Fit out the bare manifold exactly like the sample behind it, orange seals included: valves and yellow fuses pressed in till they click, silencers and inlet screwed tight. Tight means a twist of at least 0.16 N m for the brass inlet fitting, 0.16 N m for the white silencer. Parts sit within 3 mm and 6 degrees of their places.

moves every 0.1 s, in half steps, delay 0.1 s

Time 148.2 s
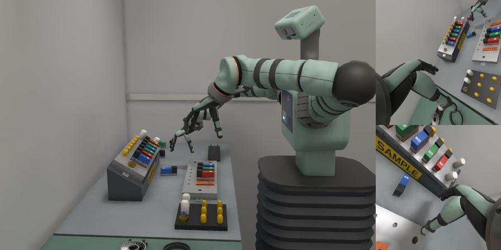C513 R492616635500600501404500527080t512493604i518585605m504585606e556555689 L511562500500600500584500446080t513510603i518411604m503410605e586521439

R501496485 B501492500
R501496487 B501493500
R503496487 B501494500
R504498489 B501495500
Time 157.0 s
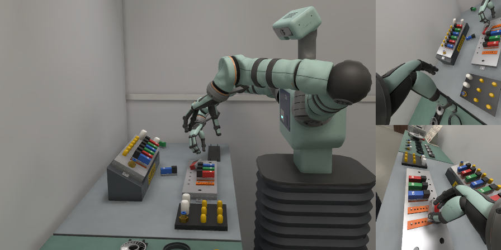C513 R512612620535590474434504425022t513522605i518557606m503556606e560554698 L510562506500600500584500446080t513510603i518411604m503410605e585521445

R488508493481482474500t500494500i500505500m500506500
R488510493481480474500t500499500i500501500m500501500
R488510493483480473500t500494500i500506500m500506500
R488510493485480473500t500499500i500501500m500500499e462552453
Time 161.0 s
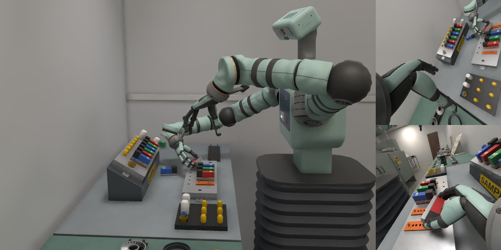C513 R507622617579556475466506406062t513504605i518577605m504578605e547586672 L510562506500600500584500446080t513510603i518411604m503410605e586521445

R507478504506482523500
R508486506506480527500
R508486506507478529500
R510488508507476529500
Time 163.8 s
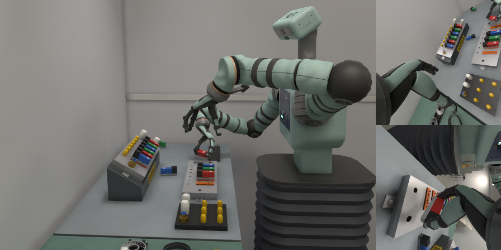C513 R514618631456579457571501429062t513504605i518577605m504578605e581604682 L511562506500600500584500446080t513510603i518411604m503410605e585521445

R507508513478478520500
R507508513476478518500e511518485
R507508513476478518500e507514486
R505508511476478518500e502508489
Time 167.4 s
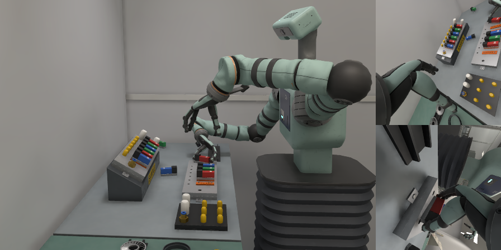C513 R515625634461557428587499452076t513496604i518584605m504584606e582608678 L511562506500600500584500446080t513510603i518411604m503410605e585521445

R502488500518500490500
R500484498524500488500
R499480496527500485500
R499480496531500482500
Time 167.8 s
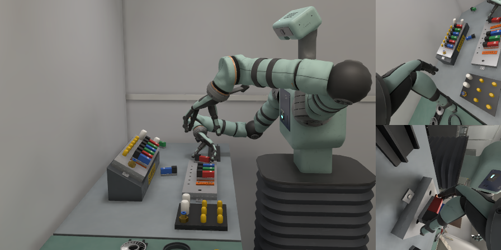C513 R515624633466570437587499451081t513493604i518586605m504586605e579604681 L511562506500600500584500446080t513510603i518411604m503410605e585521445

R501482496531500482500
R501482496531500482500
R499480496531500482500
R499482496529502483500e458462506
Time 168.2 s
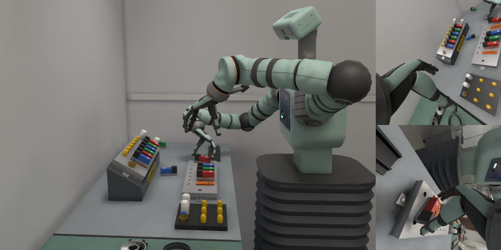C513 R515620633478588459587499451081t513493604i518586605m504586605e569593687 L511562506500600500584500446080t513510603i518411604m503410605e585521445

R501482496529502485500e459464501
R501482496531500484500
R499484496531500482500
R500484498529500483500
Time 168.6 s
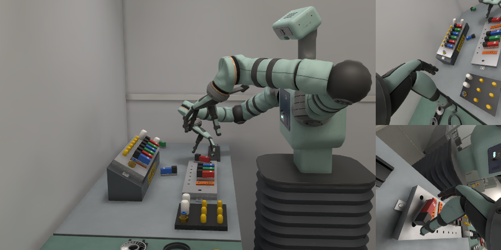C513 R515618633488597478587500450081t513493604i518586605m504586605e562586687 L511562506500600500584500446080t513510603i518411604m503410605e585521445

R499484496527500483500
R499486496523502486500
R501488498517502492500
R502492501509500496500
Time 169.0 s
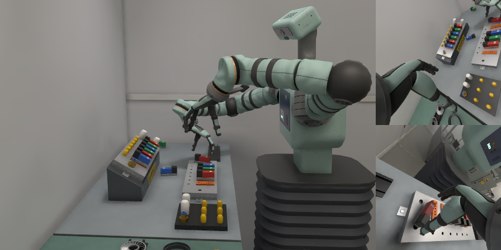C513 R515615632499600499586500449081t513493604i518586605m504586605e552576685 L510562506500600500584500446080t513510603i518411604m503410605e586521445

R502496501
hold
hold
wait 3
R500508502500498500500
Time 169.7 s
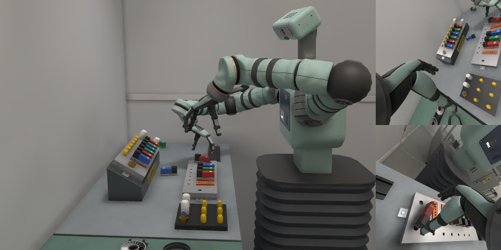C513 R515615632500600500586500449081t513493604i518586605m504586605e551575685 L510562506500600500584500446080t513510603i518411604m503410605e586521445

R500518502498496500500
R500526502
R502528501t500504500i500497500m500498500
R502524501t500506500i500495500m500496500
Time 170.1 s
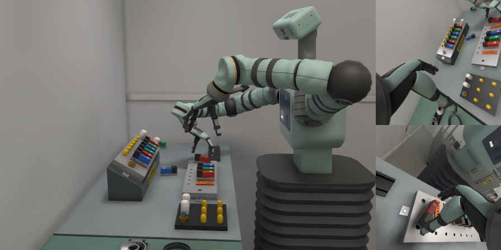C513 R515619633500600499587500451081t513493604i518586605m504586605e551578684 L511562506500600500584500446080t513510603i518411604m503410605e586521445

R502516501i500495500m500496500
R502508500t499505500i500496500m500495500
Rt499505500i500495500m500495500
Rt500506500m500495500
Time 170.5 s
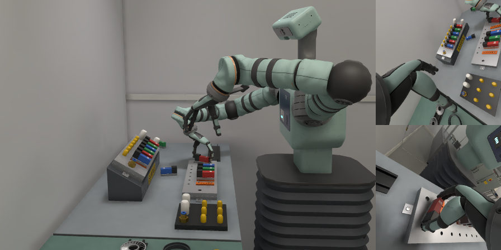C513 R515623633500600499587500451068t513500604i518580605m504580605e552581683 L511562506500600500584500446080t513510603i518411604m503410605e586521445

Rt500501500i500501500m500495500
Rt500509501i499495501m500498500
Rt501526498i499483500m500493499
Rt502542493i499473498m500487499
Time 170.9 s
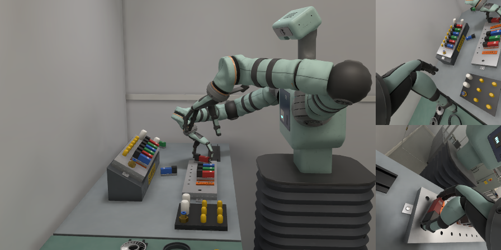C513 R515623633500600499587500451063t513502605i518577606m504578605e552581683 L510562506500600500584500446080t513510603i518411604m503410605e586521445

Rt503545489i499470496m500484498
Rt503545489i499470496m500483498
hold
R502496501
R502486501
R504474499500498500500
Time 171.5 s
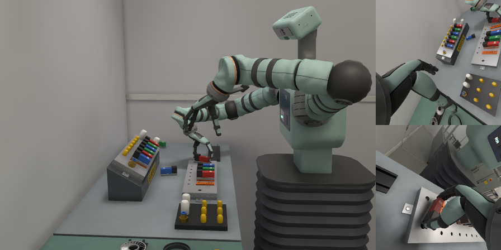C513 R515622633500600499587500451062t512504605i517577606m504578605e552580683 L510562506500600500584500446080t513510603i518411604m503410605e586521445

R505470488500486500500
R509470479500474500500
R511476471500466500500e467470483
R513484468500464500500e466468479
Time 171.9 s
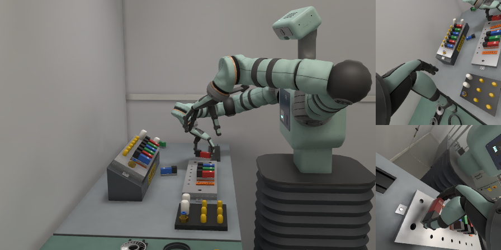C513 R516617630500600499593500463062t512504605i517577606m504578605e549576682 L511562506500600500584500446080t513510603i518411604m503410605e586521445

R511494469502466500500e467474475
R511504471500468500500e471482474
R509508479500476500500e481490480
R507504488500484500500e486492485
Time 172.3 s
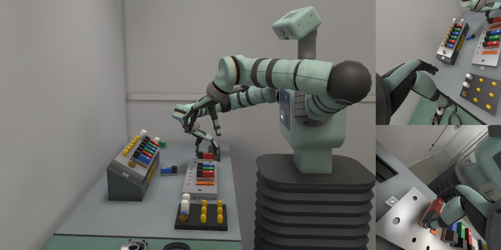C513 R518618622500600500599500489062t512504605i517577606m504578605e541570676 L510562506500600500584500446080t513510603i518411604m503410605e586521445

R505500495
hold
R502498501
hold
hold
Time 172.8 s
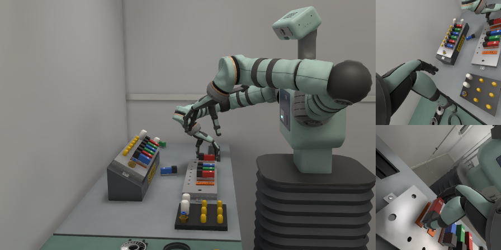C513 R519618621500600500600500493062t512504605i517577606m504578605e541570675 L511562506500600500584500446080t513510603i518411604m503410605e586521445

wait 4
R501504504499498502500
R501510504497498503500
R503510503497500503500
R503506503
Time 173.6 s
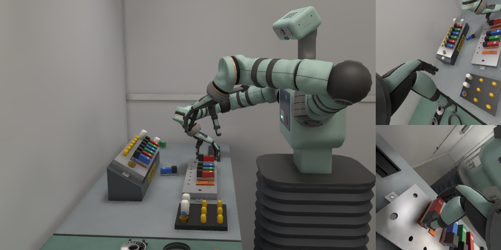C513 R518620622499600499600501493062t512504605i517577606m504578605e542572676 L510562506500600500584500446080t513510603i518411604m503410605e586521445

R502502501
hold
hold
hold
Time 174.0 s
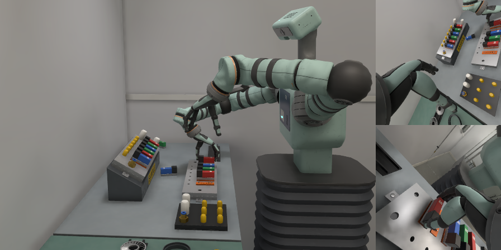C513 R518621622498600498600501493062t512504605i517577606m504578605e542572676 L510562506500600500584500446080t513510603i518411604m503410605e586521445

R502502501
R502508501
R502510501
R502514501
R500518502
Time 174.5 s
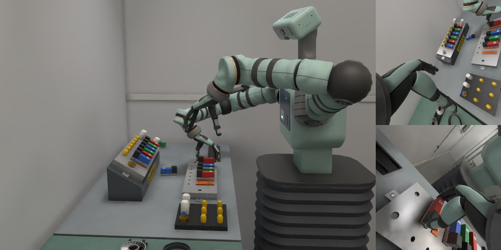C513 R519622622498600498600502493062t512503605i517577606m504578605e542573676 L511562506500600500584500446080t513510603i518411604m503410605e586521445

R500520502
R500520502
R500518502
R500510502
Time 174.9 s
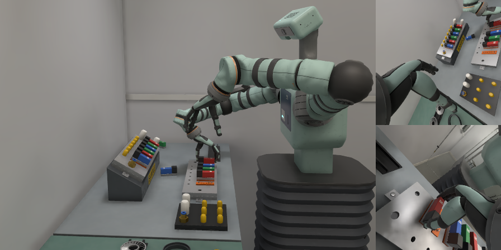C513 R519623622499600498600501493062t513503605i517577605m504578605e542573675 L511562506500600500584500446080t513510603i518411604m503410605e585521445

R500502502
R500496502
R502490501
R502490501
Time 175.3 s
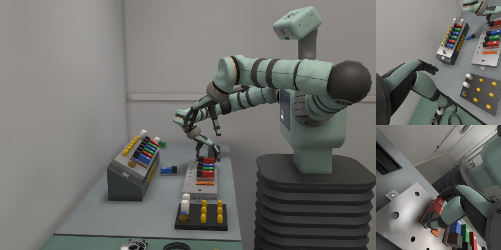C513 R519622622499600498600501493062t512504605i517577605m504578605e542573675 L510562506500600500584500446080t513510603i518411604m503410605e585521445

hold
hold
Rt501524498i500484500m500492500
Rt500501500i500501500m500500501
Rt500499500m500501500
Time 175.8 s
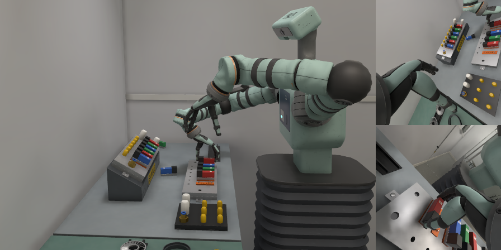C513 R519622622499600498600501493062t512503605i517578605m503578605e542573676 L510562506500600500584500446080t513510603i518411604m503410605e586521445

Rt500499500i500501500m500501500
R502494501500498500500t500498500i500501500m500501499
Rt500498500i500502500m500502500
Rt500490499i500506500m500508500
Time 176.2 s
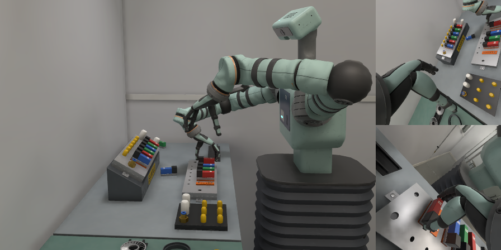C513 R519621622499600498600501493067t512501605i517580605m503580606e542572676 L511562506500600500584500446080t513510603i518411604m503410605e586521445

Rt500492500i500506500
R502490501m500504500
R500480502500504500500i500499500m500499499
R499470506500514500500t500501500i500499500
